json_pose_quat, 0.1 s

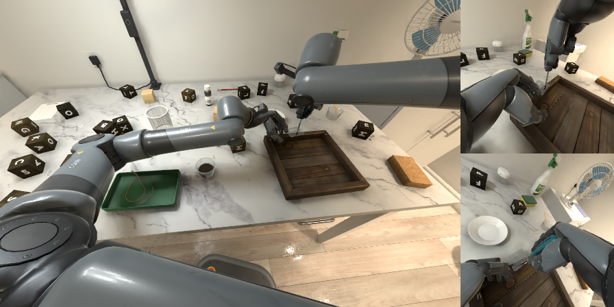R 613 -132 129, -1 -1 -100, 83 -56 0, 2, tips 24 35 123, 25 62 126, 6 46 119, -14 43 56. L 561 -73 65, -14 -71 -69, -98 22 -3, 34, tips 17 -22 124, 26 -72 125, 6 -72 124, -15 -72 121. Base. Head 13 50. Camera 123 17 440, 63 14 -76, 22 -98 0
{"right": {"position": [0.613, -0.132, 0.129], "rotation": [0.003, 0.882, 0.472, -0.007], "gripper": 0.002, "thumb": [0.024, 0.035, 0.123], "index": [0.025, 0.062, 0.126], "middle": [0.006, 0.046, 0.119], "ring": [-0.014, 0.043, 0.056]}, "left": {"position": [0.561, -0.073, 0.065], "rotation": [0.300, 0.570, -0.721, 0.257], "gripper": 0.034, "thumb": [0.017, -0.022, 0.124], "index": [0.026, -0.072, 0.125], "middle": [0.006, -0.072, 0.124], "ring": [-0.015, -0.072, 0.121]}, "base": [0.000, 0.000, 0.000], "head": [0.219, 0.866]}

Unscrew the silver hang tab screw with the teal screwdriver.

{"right": {"position": [0.613, -0.133, 0.125], "rotation": [-0.005, 0.753, 0.658, -0.008], "gripper": 0.001, "thumb": [0.022, 0.049, 0.118], "index": [0.023, 0.046, 0.120], "middle": [0.006, 0.045, 0.119], "ring": [-0.013, 0.043, 0.056]}, "left": {"position": [0.561, -0.073, 0.054], "rotation": [0.309, 0.575, -0.716, 0.248], "gripper": 0.035, "thumb": [0.017, -0.021, 0.124], "ring": [-0.015, -0.076, 0.122]}}
